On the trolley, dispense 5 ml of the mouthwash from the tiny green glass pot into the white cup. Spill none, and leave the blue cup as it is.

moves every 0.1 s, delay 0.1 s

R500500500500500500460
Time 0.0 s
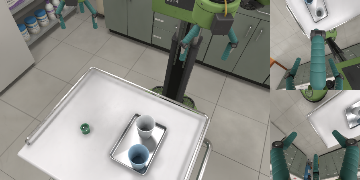C553 R458609399500600500588500453102e440565465 L542591348500600500412500547102e608547366

R500501499500501500460
R500503498499502499460
R501507494497504499467
R501512489495507498500
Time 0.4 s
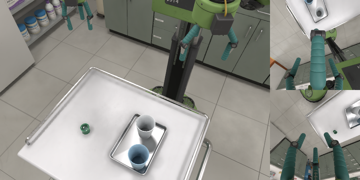C553 R458610398501600498587498451052e439565465 L542591348500600500412500547102e608547366

R501518484493512497500
R501524479490516495500
R501527475489519494500
R502528473487520494500
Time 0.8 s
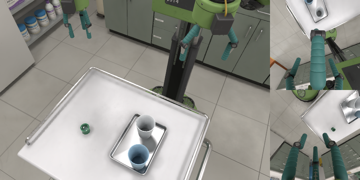C553 R458617392504599489579490439052e438569465 L542591348500600500412500547102e608547366

R502528472487520494500
R502529472487521494500
R502528471487521494500
R501528471486521494500e497511499
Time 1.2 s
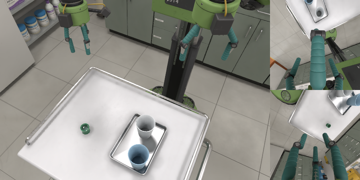C553 R459626383506596474561476425052e437573465 L542591348500600500412500547102e608547366

R501528471486521494500
R501529472486521494500
R501529472486521494500
R501530472486521494500
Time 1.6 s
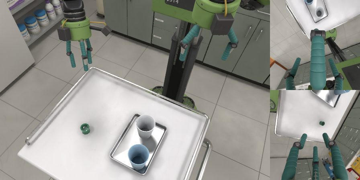C553 R459635373504591459540461417052e436577463 L542591348500600500412500547102e608547366

R501531472486521494500
R501532472487521494500
R501533472487521494500
R501535472487521494500
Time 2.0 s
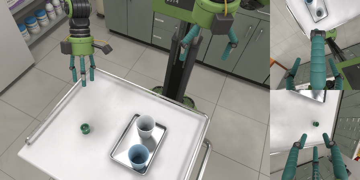C553 R459646364498584446517447417052e436582459 L542591348500600500412500547102e608547366

R501536472486520494500
R501537473486520494500
R501536475487518494500
R501532478489517495500e506531481
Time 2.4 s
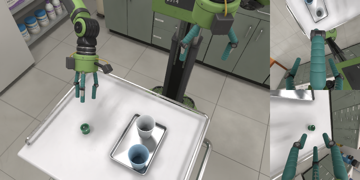C553 R459658355490576436495435424052e436592452 L542591348500600500412500547102e608547366

R501525483492513497500e505524485
R500517489494509498500e504517490
R500510494
hold
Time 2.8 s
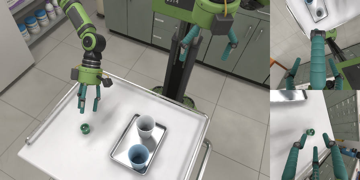C553 R459665351485571432484430430052e438598448 L542592347500600500412500547102e608547366

hold
hold
hold
R499506497
R498513493
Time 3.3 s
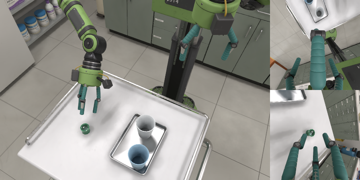C553 R459665351484571431484429431052e438599447 L542591348500600500412500547102e608547366

R497522486
R496528480
R495530477
R495529477
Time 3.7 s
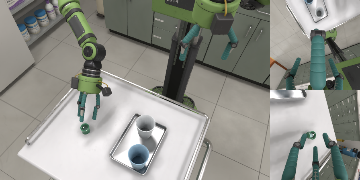C553 R458673345484571431484429431052e440604442 L542591348500600500412500547102e608547366

R496523481
R497516485
R498509491
hold
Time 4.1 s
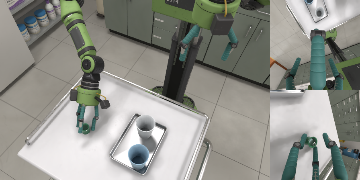C553 R457680339484571431484429431052e444608437 L542592348500600500412500547102e608547366

hold
hold
R500500500500500500482
hold
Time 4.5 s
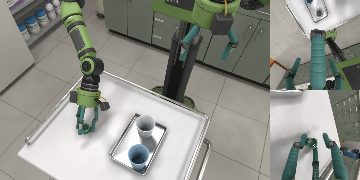C553 R457680339484571431484429431049e444608437 L542591348500600500412500547102e608547366

hold
hold
hold
R500498500
R500496500
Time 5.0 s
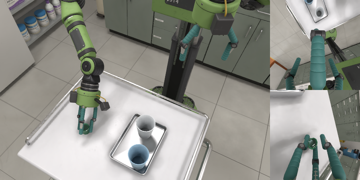C553 R457680339484571431484429431036e444608437 L542592348500600500412500547102e608547366

R501491500
R503486500500501500500e499489498
R506479500
R510473500500502500500
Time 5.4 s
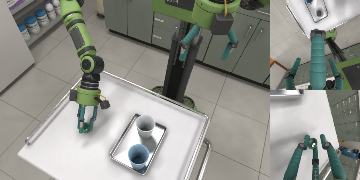C553 R457676339484571431484429431036e443605437 L542592348500600500412500547102e608547366

R517466500500502500500
R523462500500503500500
R531462499500504500500
R538465499500505500500
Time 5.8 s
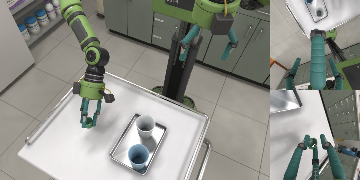C553 R464665339482571432482429432036e443600436 L542591348500600500412500547102e608547366

R544471499500506500500
R550477499500507500500e520489471
R555484499500507500500
R558490499500508500500
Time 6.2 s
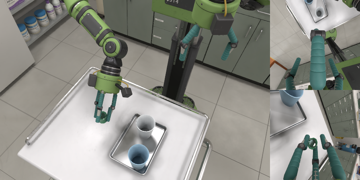C553 R479656339477571433477429433036e449596428 L542592348500600500412500547102e608547366

R558496499500508500500
R556499499500508500500
R551501500500507501500
R546502500500506500500
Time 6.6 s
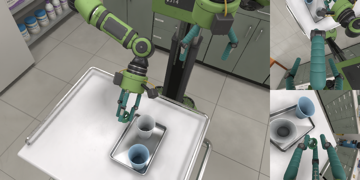C553 R498655338471571435471429436036e460597416 L542591348500600500412500547102e608547366

R539503500500505500500
R533504500500504500500
R525504500500503500500
R519504500500502500500
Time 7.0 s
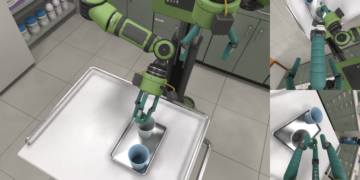C553 R509656338468571437468429437036e470599409 L542591348500600500412500547102e608547366

R512502500
R508501500500501500500
hold
hold
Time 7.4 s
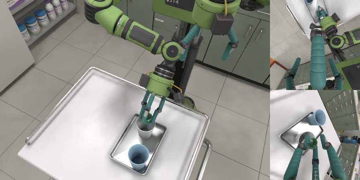C553 R513657338467571438467429438036e473600408 L542591348500600500412500547102e608547366

hold
hold
hold
hold
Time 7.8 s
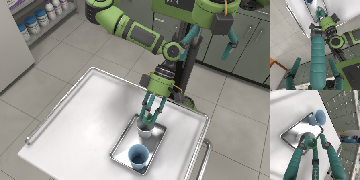C553 R513657338467571438467429438036e473600408 L542592348500600500412500547102e608547366

hold
hold
hold
hold
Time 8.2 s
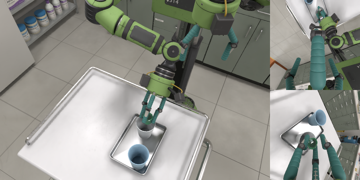C553 R513657338467571438467429438036e473600408 L542592348500600500412500547102e608547366

hold
R500500500502500496500
R501500500504500491500
R501499499507500484500
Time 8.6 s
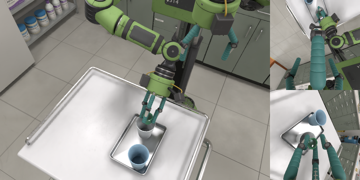C553 R513657338469573439464432436036e472600408 L542591348500600500412500547102e608547366

R501499500509500480500
R501498499510500477500
R501499500511500477500
R500499500511500476500
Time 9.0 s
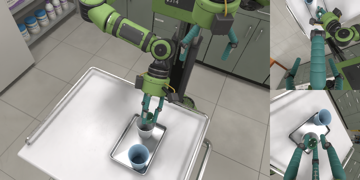C553 R513657338488584447450449430036e466601412 L542591348500600500412500547102e608547366

R500498500511500476500
R499498499511500476500
R499498499511500476500
R499499499511500476500
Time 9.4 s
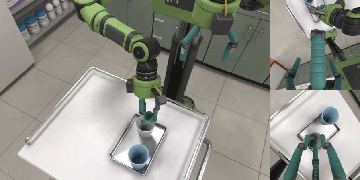C553 R513656338512590458439473425036e462604415 L542591348500600500412500547102e608547366

R498499499510500476500
R499499499510500476500
R498499499510500476500
R498500499511500476500
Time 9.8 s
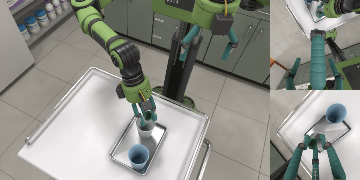C553 R513656337536588468435499424036e460609418 L542591348500600500412500547102e608547366

R498500499511500476500
R499500499511500476500
R498500499511500477500
R498501499511500477500
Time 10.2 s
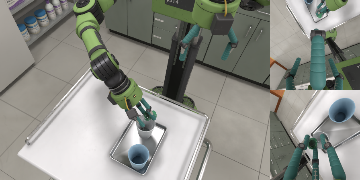C553 R512656337559578479439526425036e462614417 L542591348500600500412500547102e608547366

R498500499510500477500
R498501499510500478500
R499500499509500480500
R499501500506500487500
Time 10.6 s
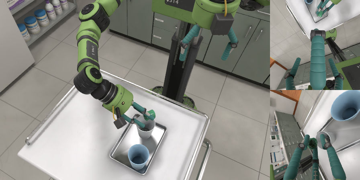C553 R511656337578561488450551430036e468617414 L542592348500600500412500547102e608547366

R500500500503500493500
hold
hold
hold
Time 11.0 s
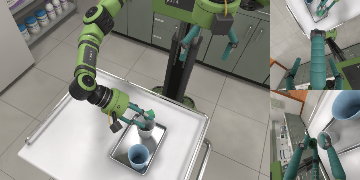C553 R511656337581558488452553431036e470618413 L542591348500600500412500547102e608547366

hold
hold
hold
hold
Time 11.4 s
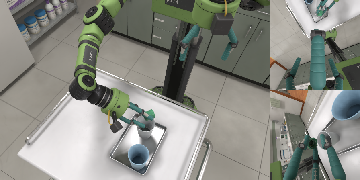C553 R511656337581558488451553431036e470618413 L542592348500600500412500547102e608547366

hold
hold
R500499500499500503500
R500499500497500507500
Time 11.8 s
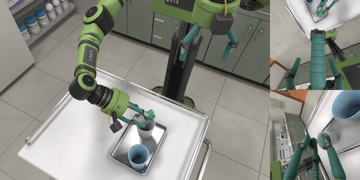C553 R511656337580559488451553431036e470618413 L542592348500600500412500547102e608547366

R500498500494500513500
R500498500492500517500
R499497500490500520500
R500496500490499522500
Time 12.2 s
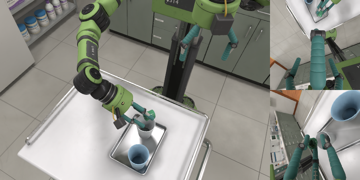C553 R511655337569570483443539427036e465616416 L542592348500600500412500547102e608547366

R500496500489498522500
R500496500489496523500
R498497500489495522500
R494497500489495522500
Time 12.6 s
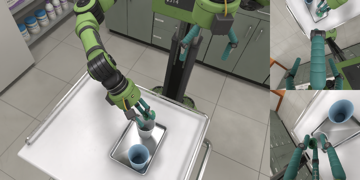C553 R511654337550583476439514422036e462611417 L542592348500600500412500547102e608547366

R485497501488495522500
R474497501488495522500
R460497501487494522500
R449497501488494521500
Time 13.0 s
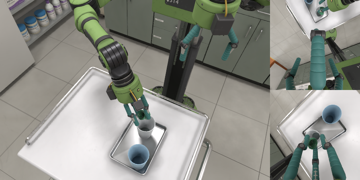C553 R504653337530589467443488418036e458606419 L542592348500600500412500547102e608547366

R441497502487494521500
R437497502487494521500
R435498502486494521500
R435499502486494521500
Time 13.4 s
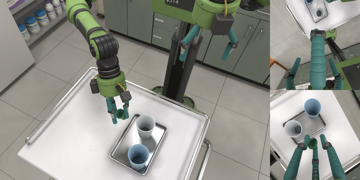C553 R484653338511589455455464418036e450603427 L542592348500600500412500547102e608547366

R437503502486495520500e478496530
R440508502486495520500e480500531
R448519502485495520500
R458530503485495519500
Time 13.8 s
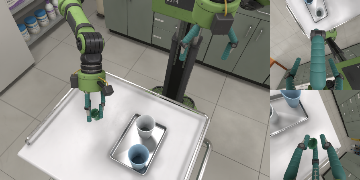C553 R464655338494581441470442424036e443603437 L542591348500600500412500547102e608547366

R472541503488496516500
R483546502490497512500
R492547501
R497544501
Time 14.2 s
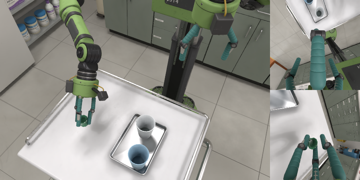C553 R457669339485572432483430430036e442612442 L542592348500600500412500547102e608547366

R499535500499500501500
R500527500
R500518500
R501511500
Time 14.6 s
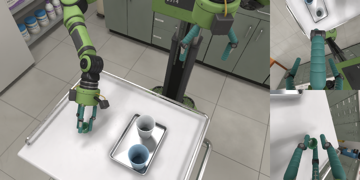C553 R457679339484571431484429431036e444617442 L542592348500600500412500547102e608547366

hold
hold
hold
R500500500500500500540
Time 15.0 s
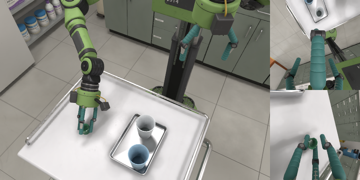C553 R457680339484571431484429431036e444618442 L542591348500600500412500547102e608547366

R500500500500500500540
R500500500500500500540
R500500500500500500540
R500500501500500500528
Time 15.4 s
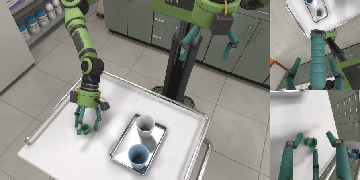C553 R457680339484571431484429431090e444618442 L542591348500600500412500547102e608547366

hold
hold
hold
hold
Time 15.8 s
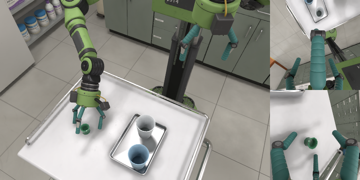C553 R457680339484571431484429431102e444618442 L542591348500600500412500547102e608547366

R501495504
R502489509
R503477517
R505467524
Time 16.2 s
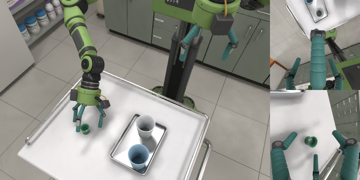C553 R457676343484571431484429431102e443617444 L542592347500600500412500547102e608547366

R506454529
R507446530e484472524
R506440527e486468521
R505440522
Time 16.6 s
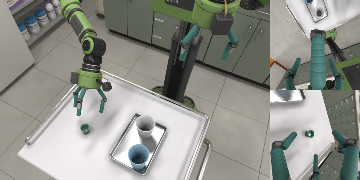C553 R459661351484570431484429431102e437609452 L542591348500600500412500547102e608547366

R504449515
R502461509
R501478504
R500489501
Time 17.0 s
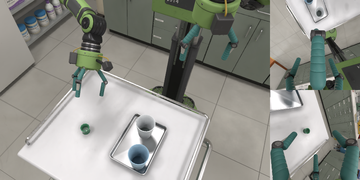C553 R460646355484571431484429431102e435602456 L542591348500600500412500547102e608547366

hold
hold
hold
hold
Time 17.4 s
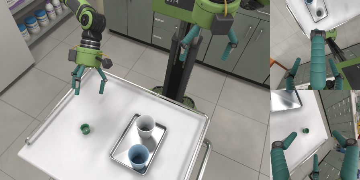C553 R460646355484571431484429431102e435602456 L542592348500600500412500547102e608547366

hold
hold
hold
hold
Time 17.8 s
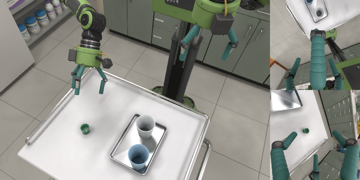C553 R460646355484571431484429431102e435602456 L542591348500600500412500547102e608547366

hold
hold
hold
hold
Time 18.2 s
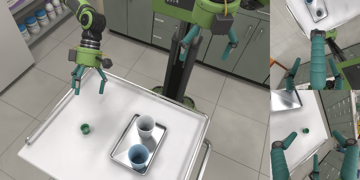C553 R460646355484571431484429431102e435602456 L542591348500600500412500547102e608547366

hold
hold
hold
hold
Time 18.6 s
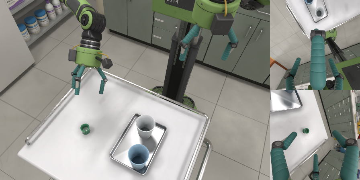C553 R460646355484571431484429431102e435602456 L542592348500600500412500547102e608547366

done
